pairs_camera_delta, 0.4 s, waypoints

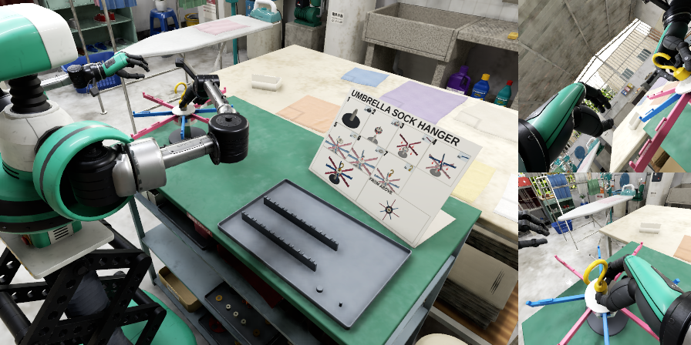R -268 -251 1279, -65 48 59, 26 -59 77, 21, tips 15 27 124, 24 63 126, 6 63 125, -10 40 65, -21 39 59. L -430 -374 1326, 67 9 74, -58 69 44, 18, tips 15 -30 125, 24 -63 125, 6 -63 125, -10 -40 66, -21 -39 60. Base. Camera 1578, 0 -80 -61

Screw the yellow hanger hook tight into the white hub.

R: position x=+0 y=+1 z=+0 rotation rx=+0.0 ry=+8.8 rz=+6.7 grip=-17 thumb thumb_x=+4 thumb_y=+28 thumb_z=-10 index index_x=-2 index_y=-17 index_z=-6 middle middle_x=-1 middle_y=-14 middle_z=-6 ring ring_x=+0 ring_y=+0 ring_z=-4 little little_x=+1 little_y=+1 little_z=-4 | L: position x=+0 y=+0 z=+0 grip=-1 thumb thumb_x=+0 thumb_y=+0 thumb_z=+0 ring ring_x=+0 ring_y=+0 ring_z=+0 little little_x=+0 little_y=+0 little_z=+0 | base forward=+0 left=+0 turn_left=+0.0
